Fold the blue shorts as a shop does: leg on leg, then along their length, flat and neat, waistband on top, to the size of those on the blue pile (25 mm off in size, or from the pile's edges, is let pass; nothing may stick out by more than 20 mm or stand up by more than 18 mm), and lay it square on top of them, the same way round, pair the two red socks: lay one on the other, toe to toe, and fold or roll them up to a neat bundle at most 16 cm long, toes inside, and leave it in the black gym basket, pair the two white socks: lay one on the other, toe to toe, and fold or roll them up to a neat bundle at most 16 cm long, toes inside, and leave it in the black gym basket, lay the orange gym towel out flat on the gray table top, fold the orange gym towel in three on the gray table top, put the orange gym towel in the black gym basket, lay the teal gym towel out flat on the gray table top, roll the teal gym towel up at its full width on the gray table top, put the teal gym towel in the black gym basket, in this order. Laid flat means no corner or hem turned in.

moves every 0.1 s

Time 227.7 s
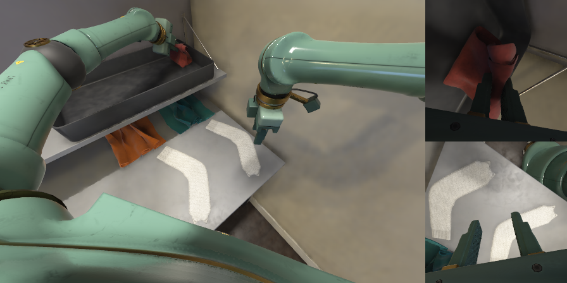C555 R531592314501600500490500400041e593527279 L459579431528561574522421557013e420542322 E517554

L499504496499500500500
L498504496
L498504496
L499504497500500501500
L499504497499500501500
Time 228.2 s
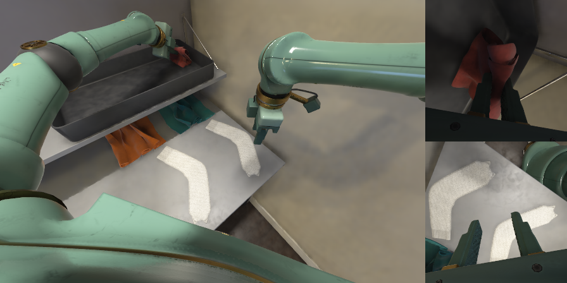C555 R531592314501600500490500400041e593527279 L458581429527562573522422558013e418543321 E517554

L499504496
L499504495499500500500
L499504495
L498503496499500501500
L498503496
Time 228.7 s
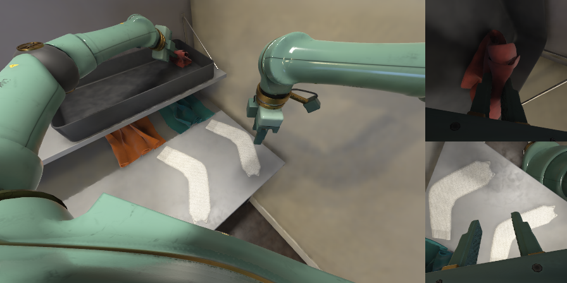C555 R531592314501600500490500400041e593527279 L457584427527564572523423560013e416543320 E517554

L499503495499500500500
L499504495499500500500
L499503495
L498503495499501501500
L498503495
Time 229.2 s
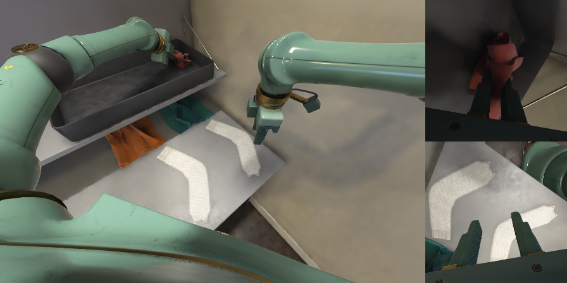C555 R531592314501600500490500400041e593527279 L456586425527566571523425561013e414544319 E517554

L499503495499500500500
L499503495499500500500
L498503495499500501500
L498503495499500501500
L498502495
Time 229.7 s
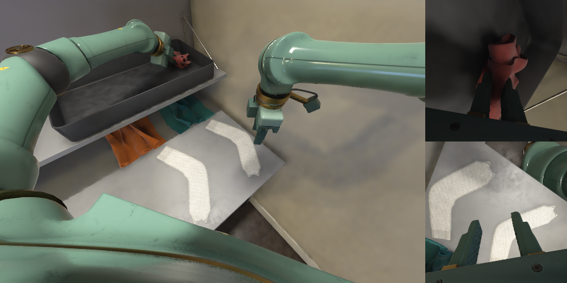C555 R531592314501600500490500400041e593527279 L455588422526567569524426563013e411544319 E517554

L498502495499500500500
L499502495
L499503495499501501500
L498503494499501501500
L498502494499500500500
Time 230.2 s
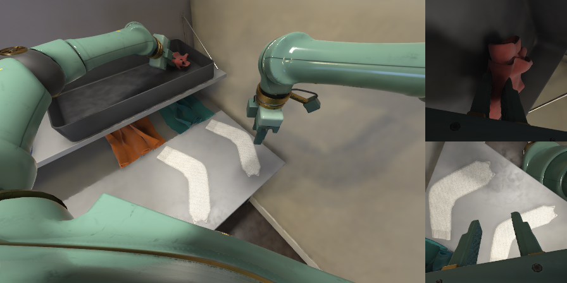C555 R531592314501600500490500400041e593527279 L454590420526569568524427564013e409544317 E517554

L498502495
L499502495
L498502494499500501500
L498502494
L498502494
